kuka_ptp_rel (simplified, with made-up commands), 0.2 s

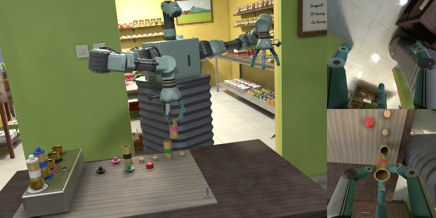R joints 104 62 -112 138 -121 94 103, 335 -266 191, 0 0 -100, -56 83 0, 29, tips 0 -22 146, 21 12 146, -19 11 146. L joints 115 87 -88 124 -131 144 -75, 304 441 337, 0 0 -100, 53 -85 0, 142, tips 0 82 147, 71 -41 147, -71 -41 147. Torso joints 422. Base. Camera 1388 -1049 561, -80 56 -23, 59 80 -10

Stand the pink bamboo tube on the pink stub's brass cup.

R: PTP_REL {A1 3.82, A2 8.83, A3 -0.66, A4 -0.84, A5 0.39, A6 4.88, A7 -6.87}
R: GRIP(14.6)
L: PTP_REL {A1 -0.03, A2 -0.01, A3 -0.02, A4 -0.08, A5 -0.01, A6 -0.04, A7 -0.04}
